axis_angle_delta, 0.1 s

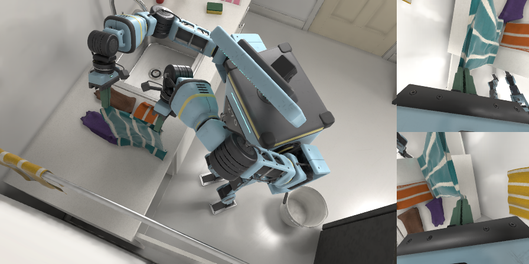R 538 -173 1294, 25 47 -84, 57 63 52, 2. L 390 -42 1272, 43 29 -85, -58 -64 -51, 3. Base. Camera 469 400 2173, -21 -38 -90, -94 33 7

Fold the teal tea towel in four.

right position: 1.3 1.3 -2.2; rotation: 0.36 -0.61 -0.71 0.7; gripper: 0.0
left position: 1.1 1.5 -2.3; rotation: 0.97 -0.25 0.00 0.7; gripper: 0.1
base: 0.0 0.0 0.0
